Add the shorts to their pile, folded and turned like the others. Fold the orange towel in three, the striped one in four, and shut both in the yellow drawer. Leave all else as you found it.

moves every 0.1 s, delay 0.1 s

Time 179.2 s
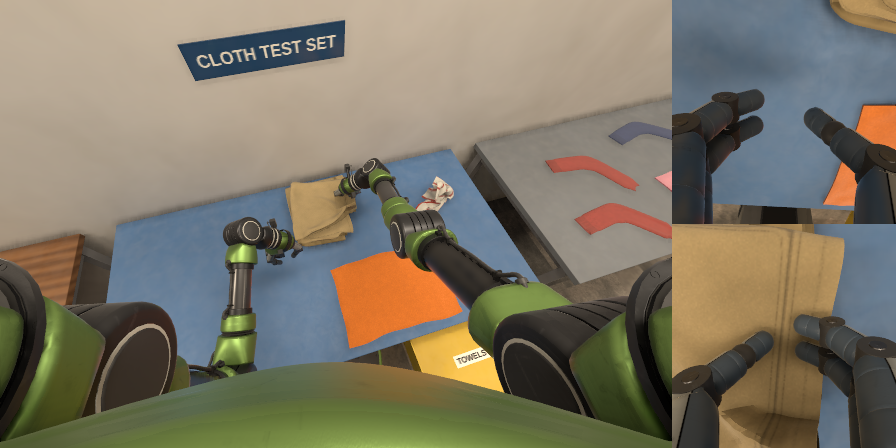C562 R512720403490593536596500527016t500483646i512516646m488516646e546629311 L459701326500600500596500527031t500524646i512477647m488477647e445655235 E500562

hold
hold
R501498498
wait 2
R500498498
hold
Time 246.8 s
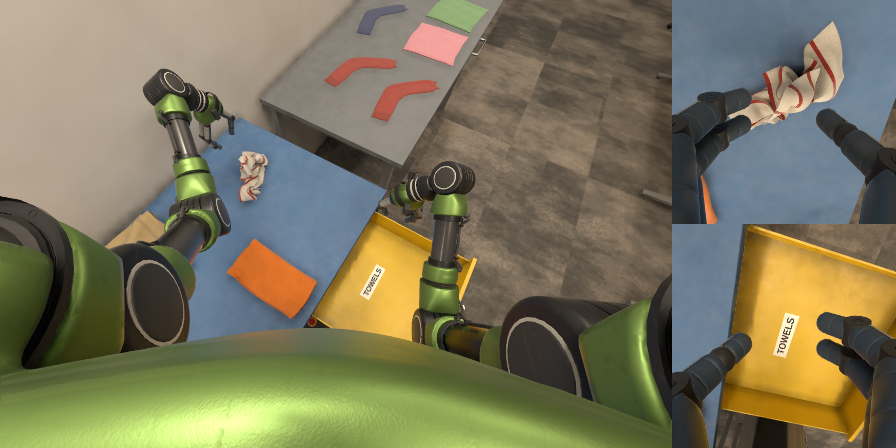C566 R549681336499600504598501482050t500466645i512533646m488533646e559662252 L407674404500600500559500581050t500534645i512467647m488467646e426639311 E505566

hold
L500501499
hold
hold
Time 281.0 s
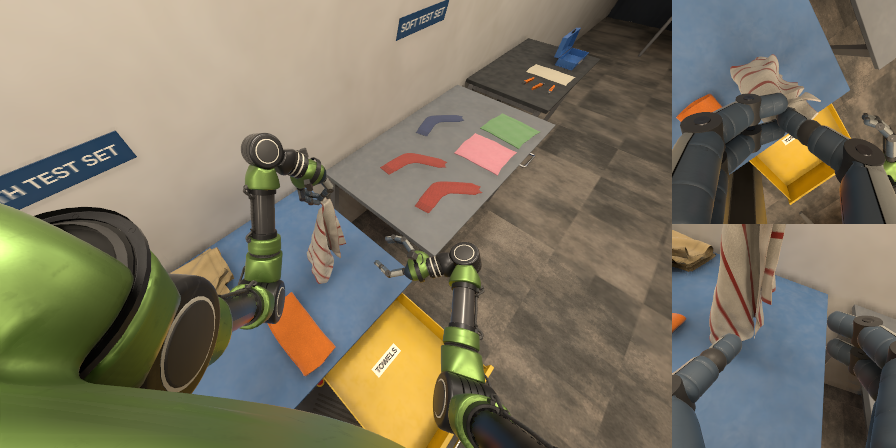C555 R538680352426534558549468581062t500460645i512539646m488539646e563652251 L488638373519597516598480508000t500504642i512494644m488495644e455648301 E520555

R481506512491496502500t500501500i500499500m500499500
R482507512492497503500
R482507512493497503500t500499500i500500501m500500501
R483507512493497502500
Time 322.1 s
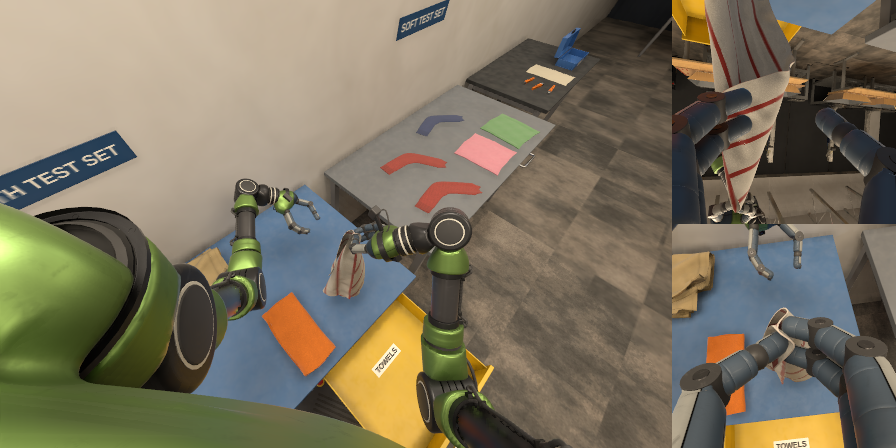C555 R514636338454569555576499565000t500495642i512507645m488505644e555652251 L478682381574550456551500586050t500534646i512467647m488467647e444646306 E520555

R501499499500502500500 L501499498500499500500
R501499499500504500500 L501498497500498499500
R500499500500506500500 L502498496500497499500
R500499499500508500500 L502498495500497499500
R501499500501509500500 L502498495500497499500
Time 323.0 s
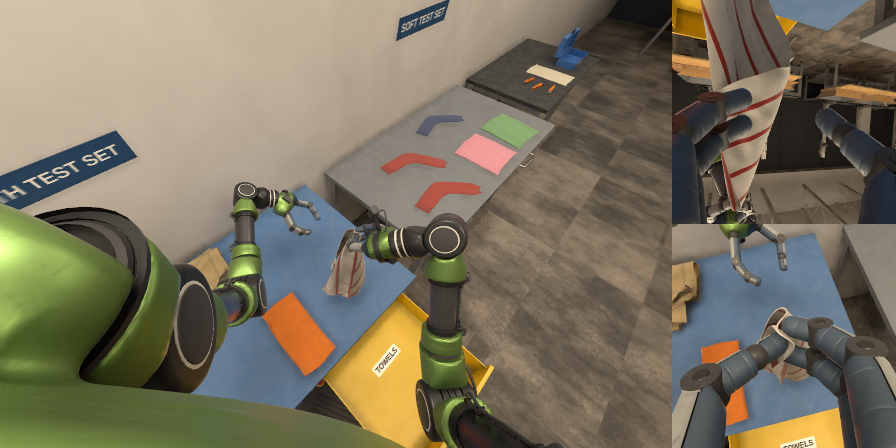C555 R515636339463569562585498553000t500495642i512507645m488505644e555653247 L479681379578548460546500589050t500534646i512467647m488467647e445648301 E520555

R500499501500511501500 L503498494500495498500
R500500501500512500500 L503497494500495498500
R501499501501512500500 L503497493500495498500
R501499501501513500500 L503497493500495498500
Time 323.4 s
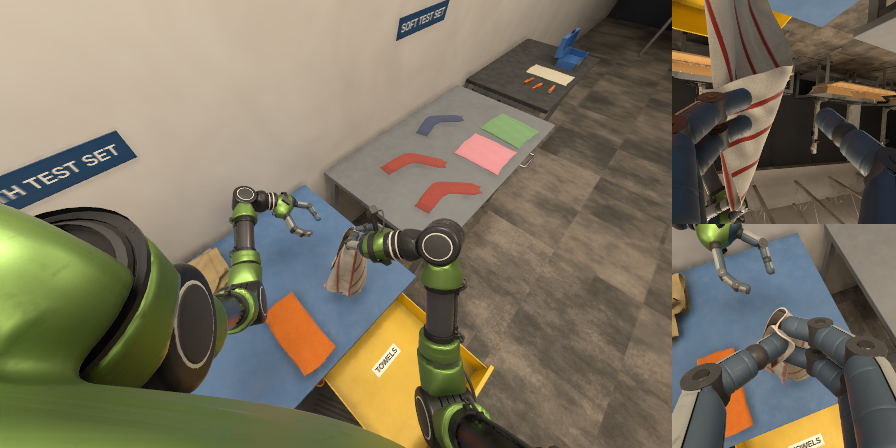C555 R515636340471569566591499542000t500495642i512507645m488505644e554654245 L479680378580547464541500591050t500534646i512467647m488467647e446650296 E520555

R501499501501513500500 L503497493500495498500
R500499501500514500500 L503497493500496498500
R500499501500514500500 L503497493501496497500
R500499501500514501500 L503497493502496497500
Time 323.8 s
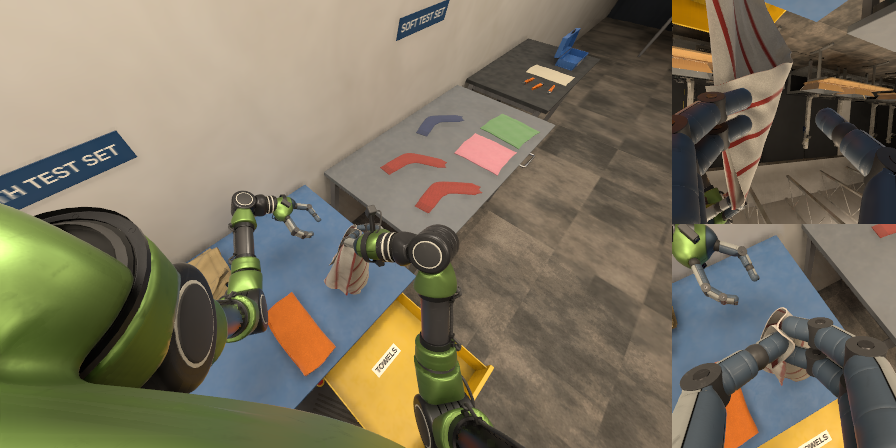C555 R514635343481569570596498528000t500495642i512507645m488504644e552652245 L479678378583545468536499593050t500534646i512467647m488467647e445649294 E520555

R500499501501514501500 L503497492502496497500
R500499501501514500500 L503497493502496497500
R500499501501514500500 L503497493502495496500
R500499501500514500500 L503497493502495496500
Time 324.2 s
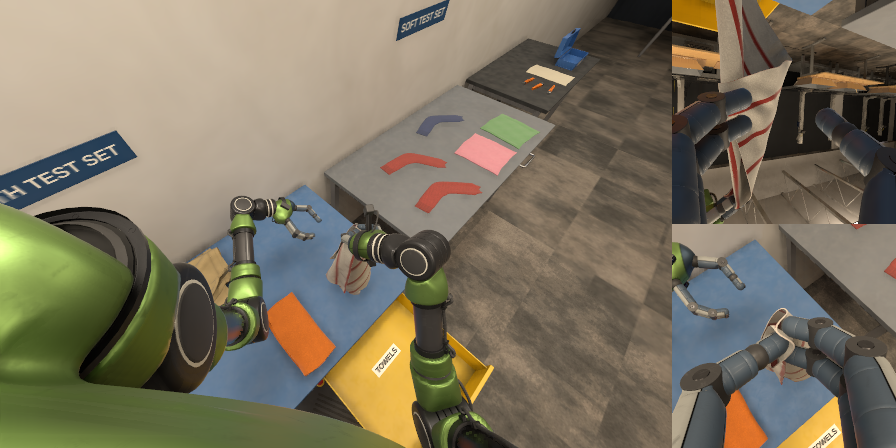C555 R514635344492569572599499513000t500495642i512507645m488504643e551653243 L480677376586543473532495595050t500534646i512467647m488467647e446651290 E520555

R500500502500515500500 L503497492502495496500
R500500502500515500500 L503497492502495497500
R501500502501514500500 L503497492502495497500
R500499501501514500500 L503497493502495497500
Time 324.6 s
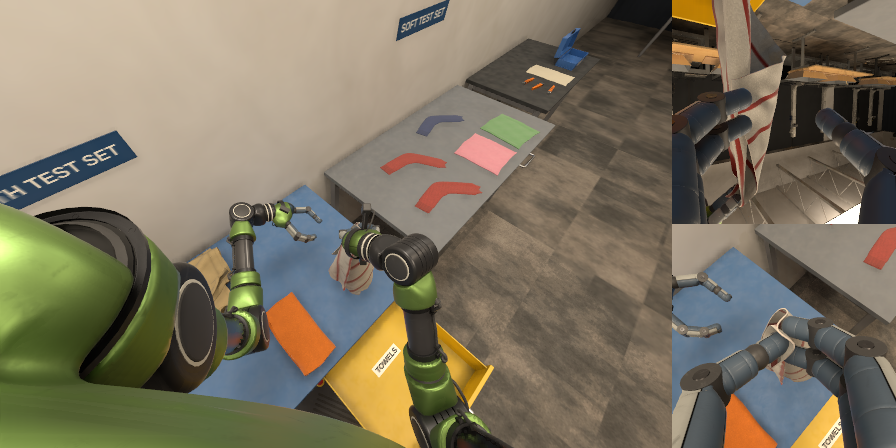C555 R514635346504569572600499496000t500495642i512507645m488504643e550653243 L481676375589540479526492596050t500534646i512467647m488467647e447652284 E520555

R500499501501514500500 L503497493502495497500
R500499501500514500500 L503497493502495497500
R500499502500514500500 L502497493502495497500
R500499502500513500500 L503497493502495497500
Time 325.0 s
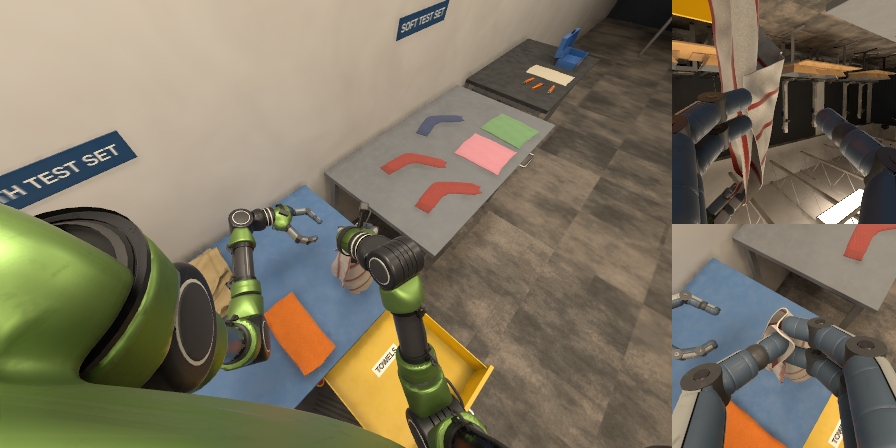C555 R514635346515569571598499480000t500495642i512507645m488504643e548653244 L481676373592537485520489597050t500534646i512467647m488467647e448653280 E520555

R500499502500513500500 L503497493501495497500
R500499501500512500500 L503498493501495497500
R501499501501512500500 L503498493501495497500
R501499501501511500500 L503498494501496497500
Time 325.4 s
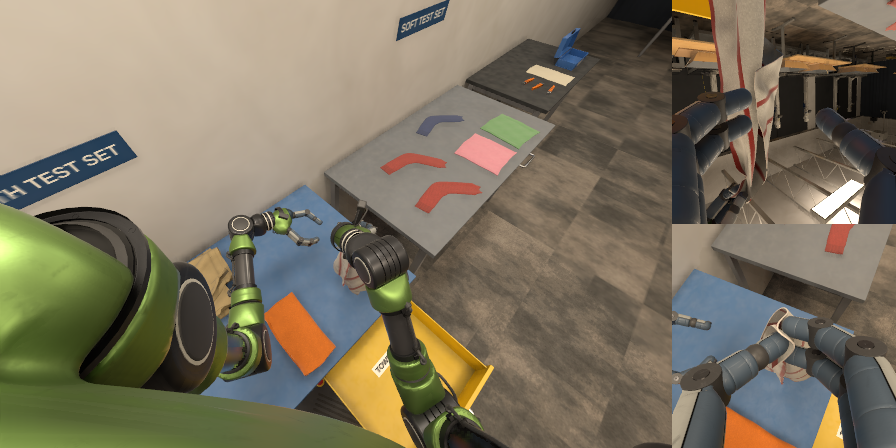C555 R514635348525569568594498467000t500495642i512507645m488504643e546652245 L482675371593535491514487598050t500534646i512467647m488467647e449654275 E520555

R501499502501511500500 L503498494501496498500
R500499502500511500500 L502497494501496498500
R500499501500510501500 L502498494501496498500
R500499501500509500500 L502498495501496498500
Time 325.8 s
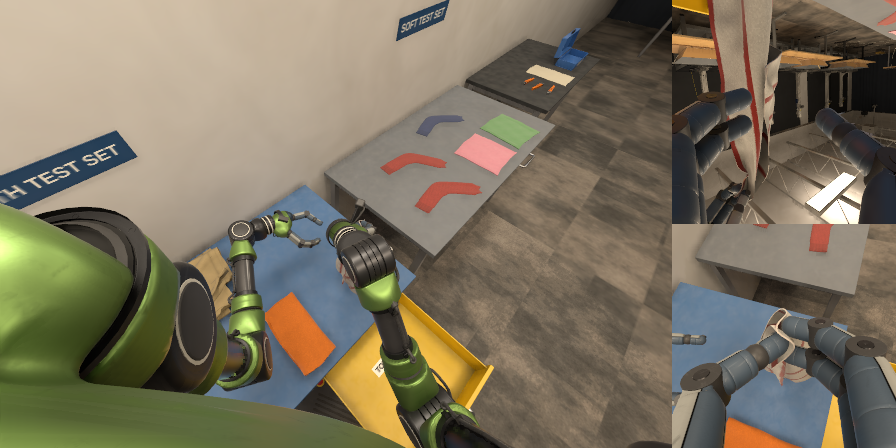C555 R514635349533569564589499455000t500495642i512507645m488504643e544651248 L483674370595532496509486599050t500534646i512467647m488467647e450654271 E520555

R500499500500509500500 L502498495501496498500
R500499500500508500500 L502498495
R501499500500507500500 L502498495500497498500
hold
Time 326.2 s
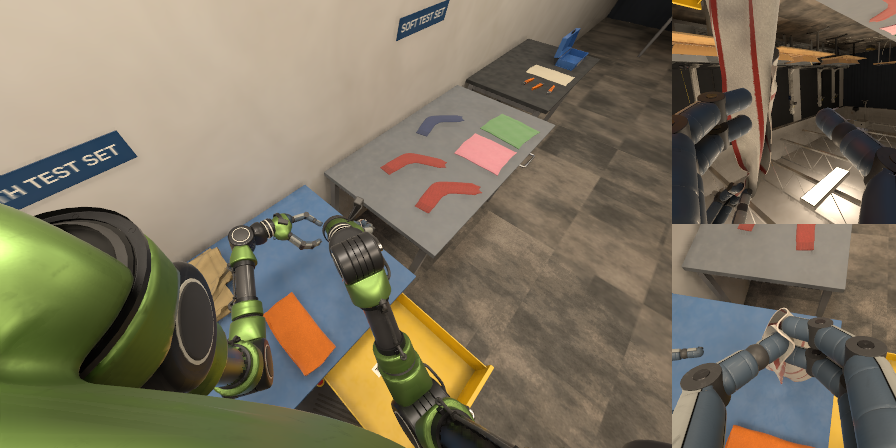C555 R515635349539569561584499446000t500495642i512507645m488504643e542651249 L483674369595530500505485599050t500534646i512467647m488467647e451654268 E520555

hold
hold
hold
hold
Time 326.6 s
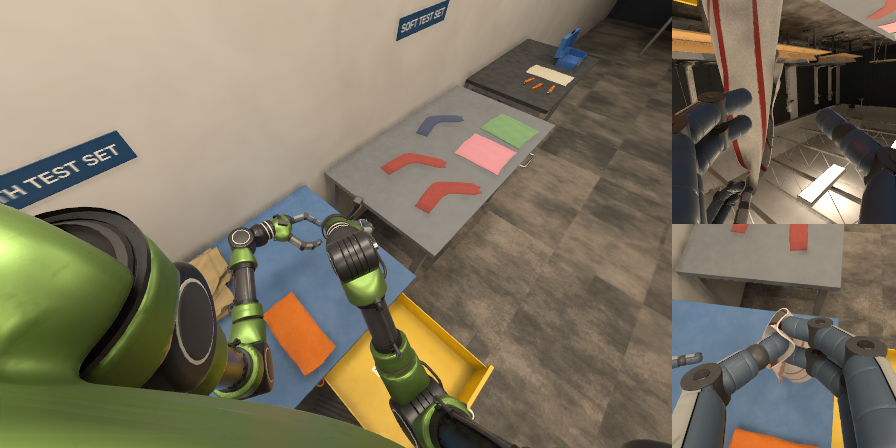C555 R515635349541569559583499444000t500495642i512507645m488504643e542651250 L483674369596529501503485599050t500534646i512467647m488467647e451654267 E520555

hold
hold
hold
hold
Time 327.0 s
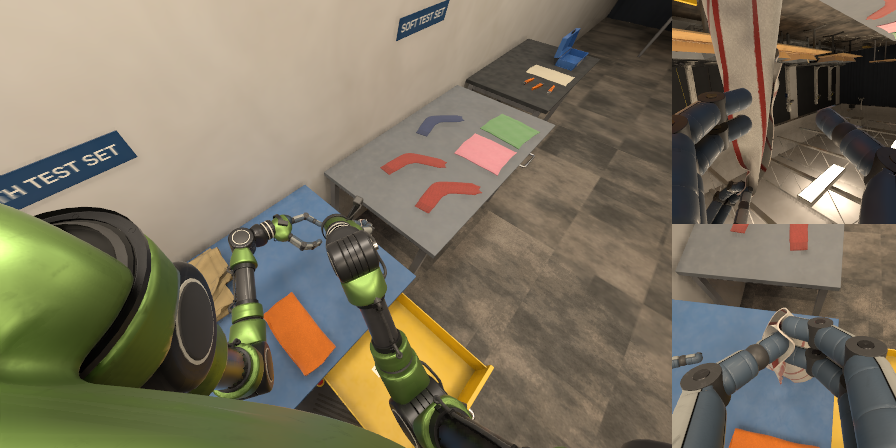C555 R515635349541569560583499444000t500495642i512507645m488504643e542651250 L483674369596529501503485599050t500534646i512467647m488467647e451654267 E520555

hold
hold
hold
hold
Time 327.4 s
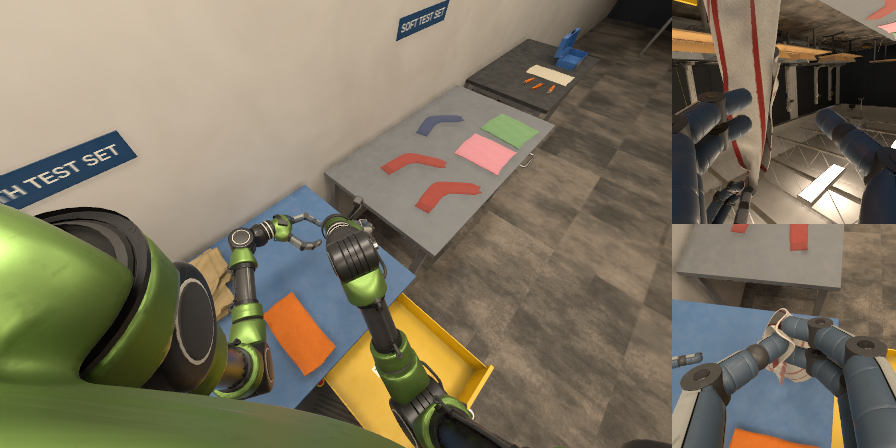C555 R515635349541569560583499444000t500495642i512507645m488504643e542651250 L483674369596529501503485599050t500534646i512467647m488467647e451654267 E520555

hold
hold
hold
hold
hold
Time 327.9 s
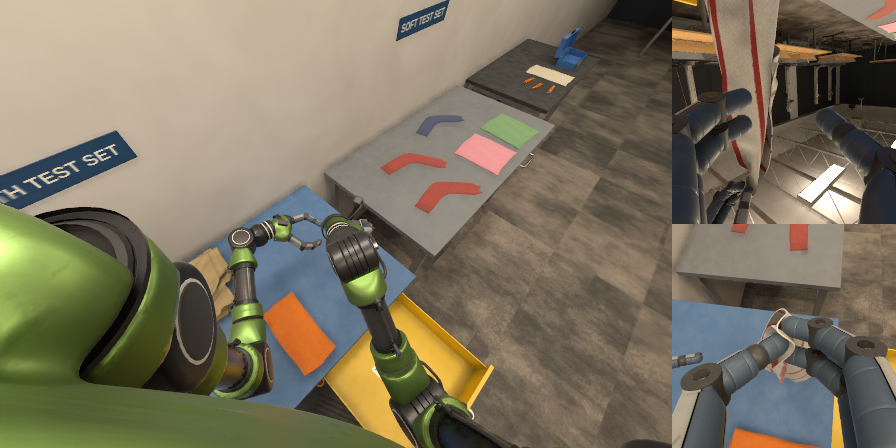C555 R515635349541569560583499444000t500495642i512507645m488504643e542651250 L483674369596529501503485599050t500534646i512467647m488467647e451654267 E520555

hold
hold
hold
hold
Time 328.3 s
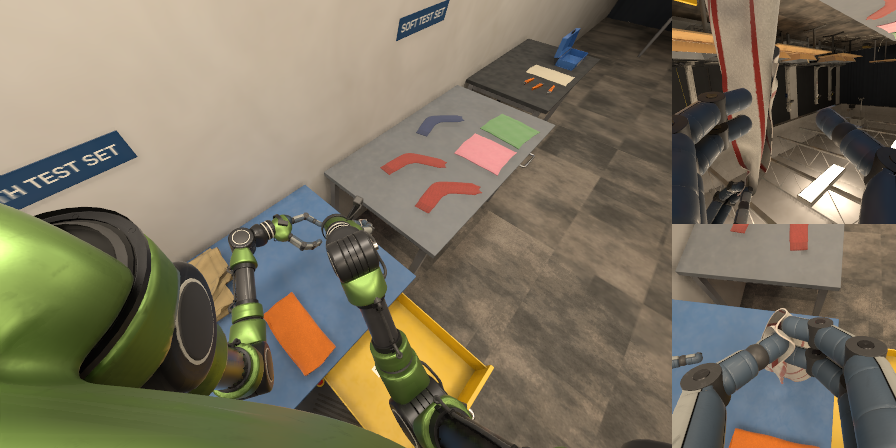C555 R515635349541569560583499444000t500495642i512507645m488504643e542651250 L483674369596529501503485599050t500534646i512467647m488467647e451654267 E520555

hold
hold
hold
hold
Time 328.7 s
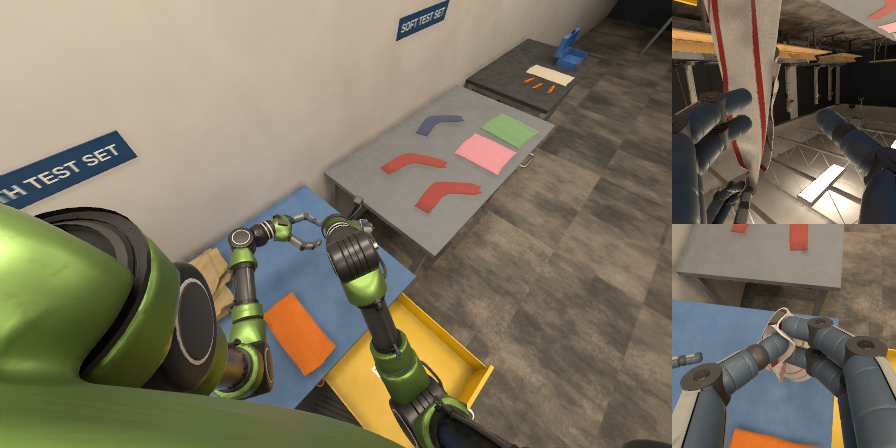C555 R515635349541569560583499444000t500495642i512507645m488504643e542651250 L483674369596529501503485599050t500534646i512467647m488467647e451654267 E520555

hold
hold
hold
hold
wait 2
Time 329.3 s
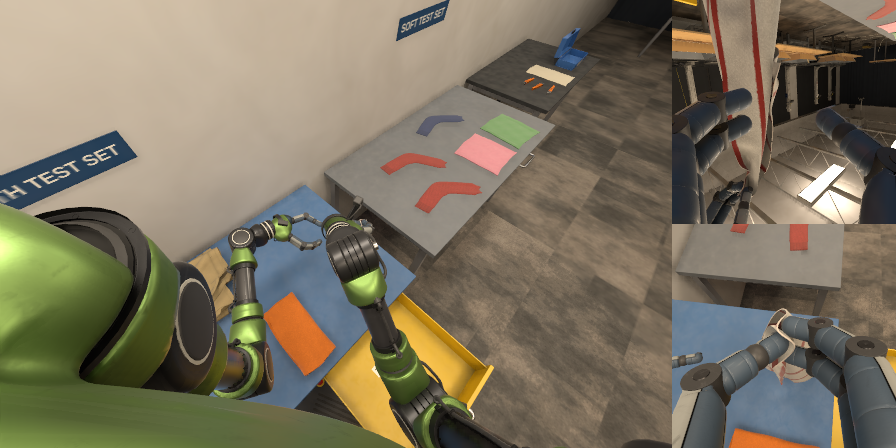C555 R515635349541569560583499444000t500495642i512507645m488504643e542651250 L483674369596529501503485599050t500534646i512467647m488467647e451654267 E520555

hold
hold
hold
hold
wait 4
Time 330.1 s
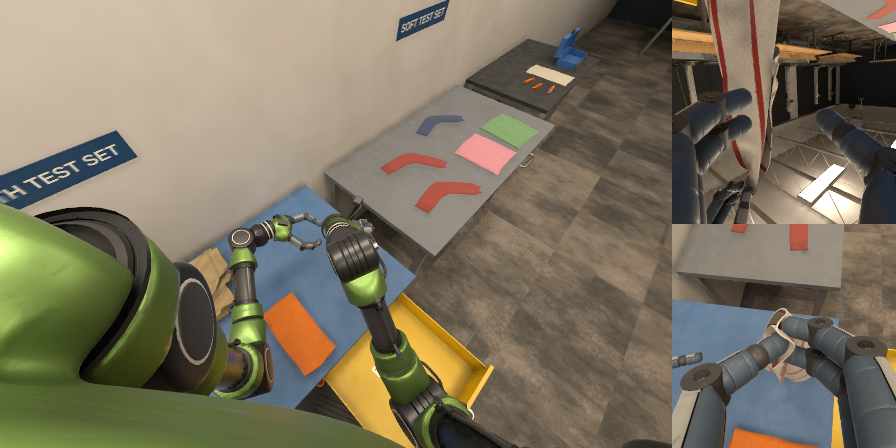C555 R515635349541569560583499444000t500495642i512507645m488504643e542651250 L483674369596529501503485599050t500534646i512467647m488467647e451654267 E520555

hold
hold
hold
hold
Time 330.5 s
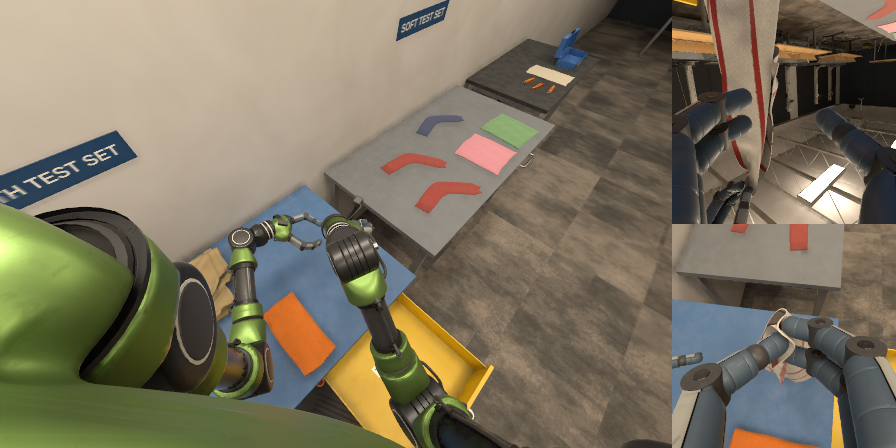C555 R515635349541569560583499444000t500495642i512507645m488504643e542651250 L483674369596529501503485599050t500534646i512467647m488467647e451654267 E520555

hold
hold
hold
hold
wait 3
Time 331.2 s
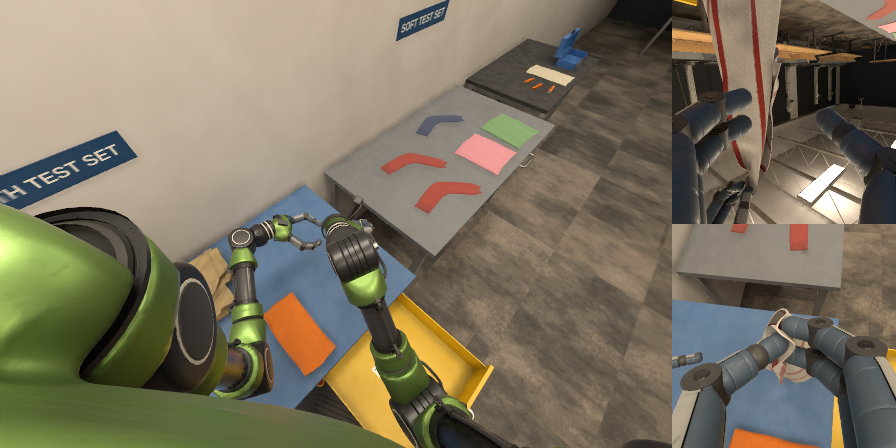C555 R515635349541569560583499444000t500495642i512507645m488504643e542651250 L483674369596529501503485599050t500534646i512467647m488467647e451654267 E520555

hold
hold
hold
hold
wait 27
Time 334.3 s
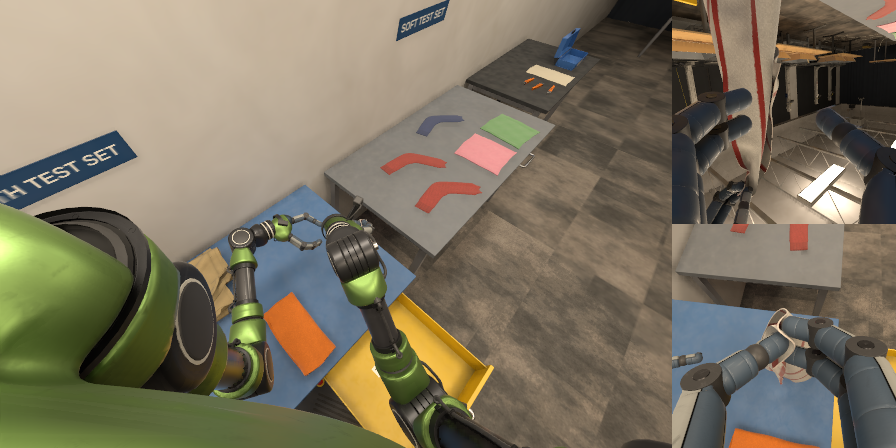C555 R515635349541569560583499444000t500495642i512507645m488504643e542651250 L483674369596529501503485599050t500534646i512467647m488467647e451654267 E520555

hold
hold
hold
hold
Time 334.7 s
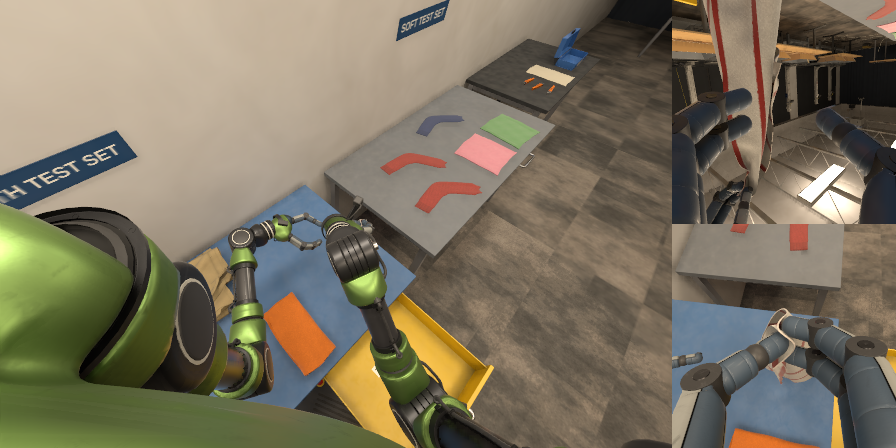C555 R515635349541569560583499444000t500495642i512507645m488504643e542651250 L483674369596529501503485599050t500534646i512467647m488467647e451654267 E520555

hold
hold
hold
hold
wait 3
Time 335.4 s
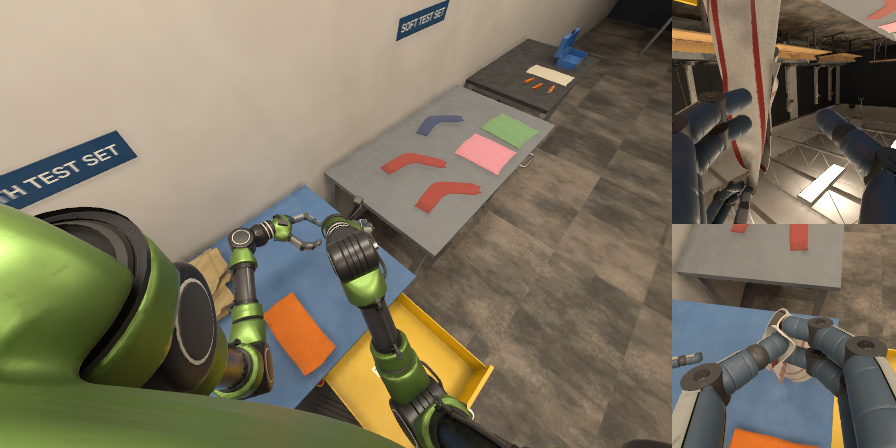C555 R515635349541569560583499444000t500495642i512507645m488504643e542651250 L483674369596529501503485599050t500534646i512467647m488467647e451654267 E520555

hold
hold
hold
hold
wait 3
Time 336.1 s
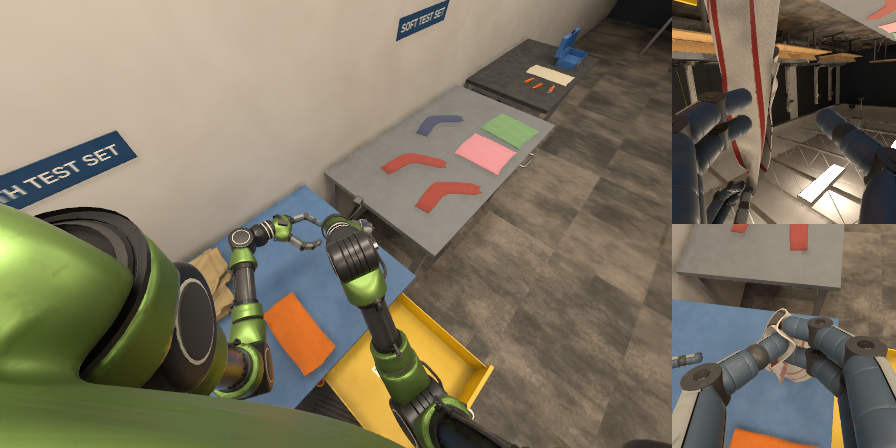C555 R515635349541569560583499444000t500495642i512507645m488504643e542651250 L483674369596529501503485599050t500534646i512467647m488467647e451654267 E520555

hold
hold
hold
hold
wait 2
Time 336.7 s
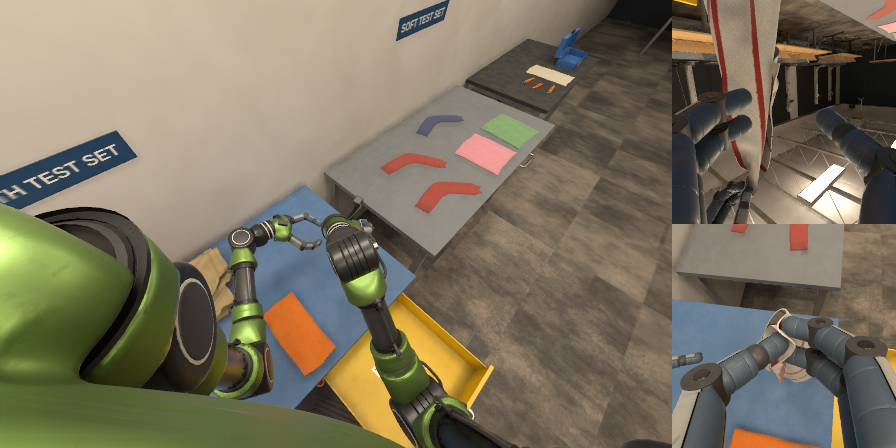C555 R515635349541569560583499444000t500495642i512507645m488504643e542651250 L483674369596529501503485599050t500534646i512467647m488467647e451654267 E520555

hold
hold
hold
hold
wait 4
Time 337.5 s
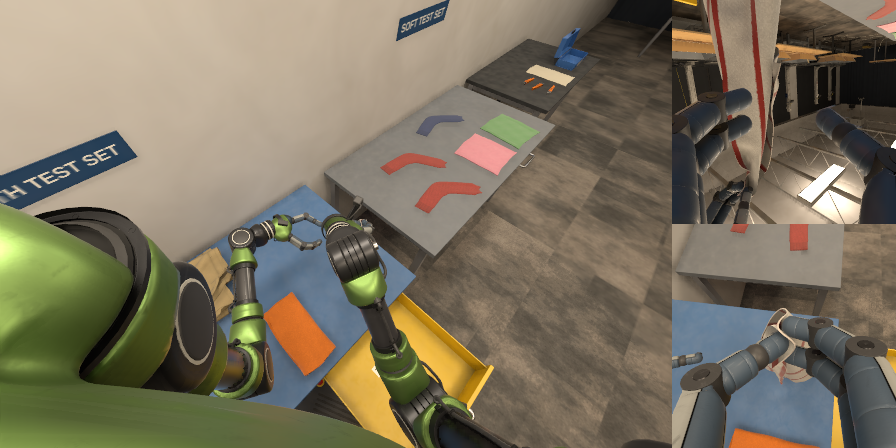C555 R515635349541569560583499444000t500495642i512507645m488504643e542651250 L483674369596529501503485599050t500534646i512467647m488467647e451654267 E520555

hold
hold
hold
hold
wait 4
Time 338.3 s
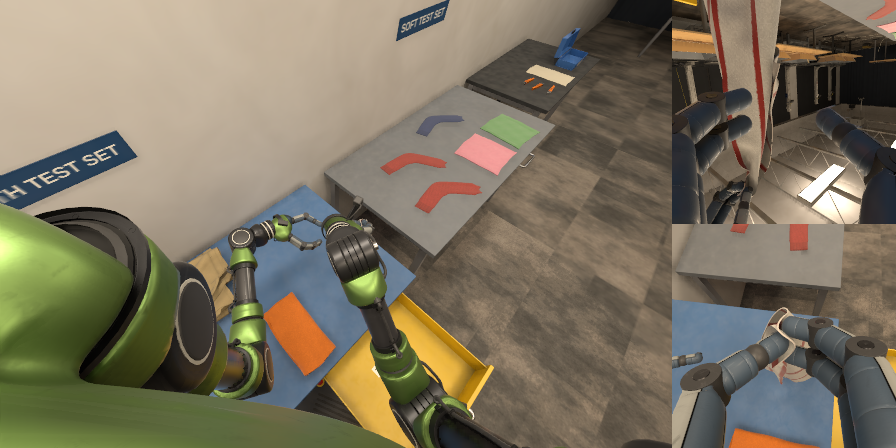C555 R515635349541569560583499444000t500495642i512507645m488504643e542651250 L483674369596529501503485599050t500534646i512467647m488467647e451654267 E520555

hold
hold
hold
hold
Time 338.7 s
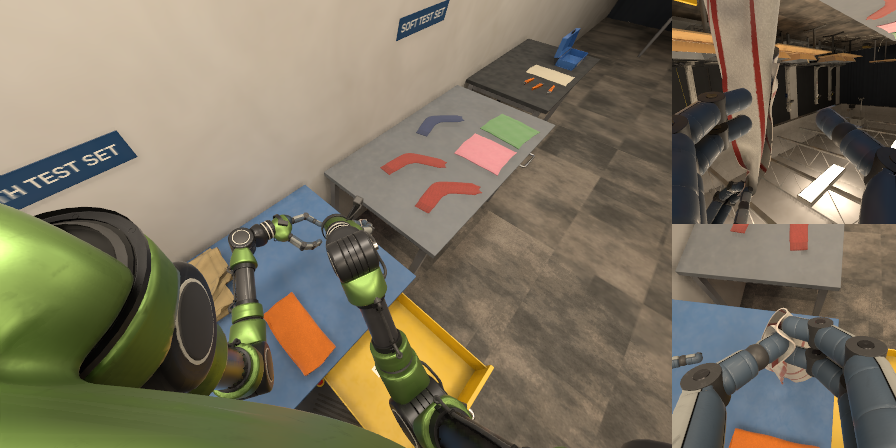C555 R515635349541569560583499444000t500495642i512507645m488504643e542651250 L483674369596529501503485599050t500534646i512467647m488467647e451654267 E520555

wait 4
L503500500
L505501501
L508501503
L509502503
L510502504
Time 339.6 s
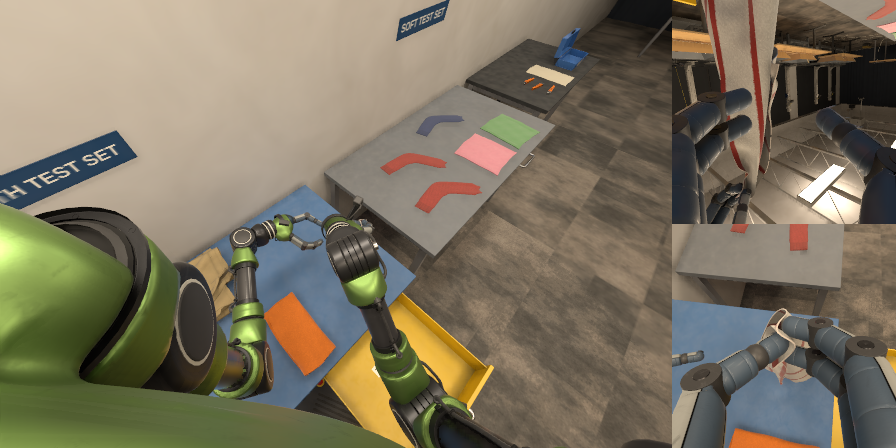C555 R515635349541569560583499444000t500495642i512507645m488504643e542651250 L485674370596529501503485599050t500534646i512467647m488467647e451654268 E520555

L511503505
L512503506
L512503506
L512503505
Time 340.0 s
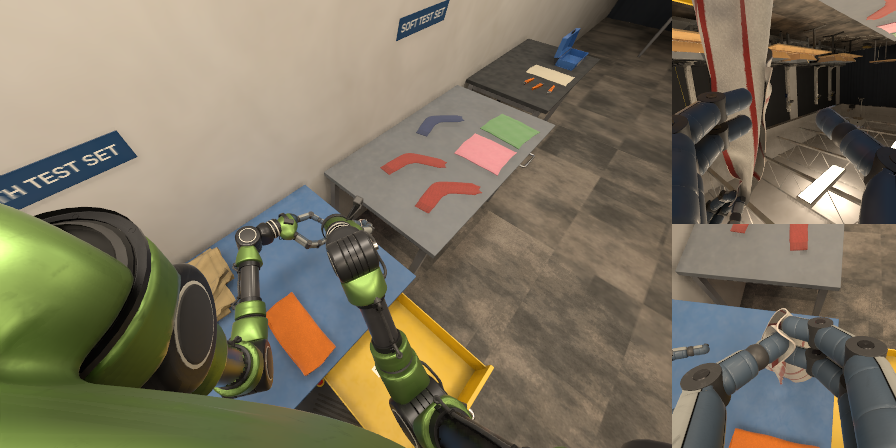C555 R515635349541569560583499444000t500495642i512507645m488504643e542651250 L488675372596529501504485599050t500534646i512467647m488467647e451654269 E520555

L511503505
L511503504
L510502505
L509502504
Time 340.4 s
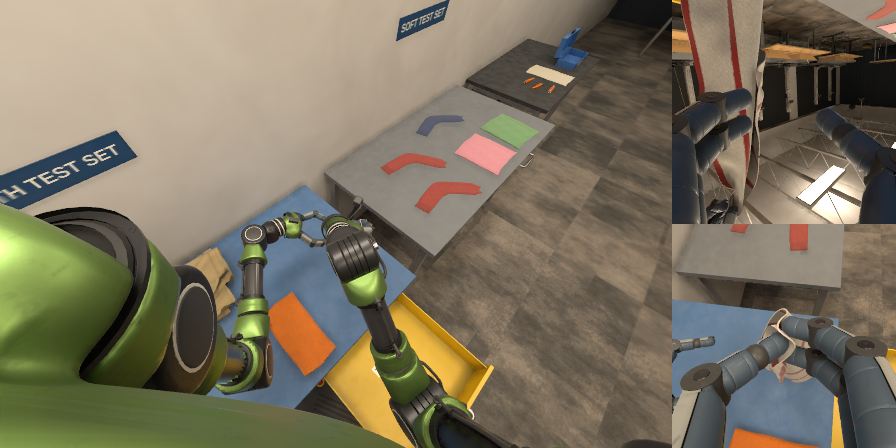C555 R515635349541569560583499444000t500495642i512507645m488504643e542651250 L492677374596529501503485599050t500534646i512467647m488467647e451654271 E520555

L508501503
hold
hold
hold
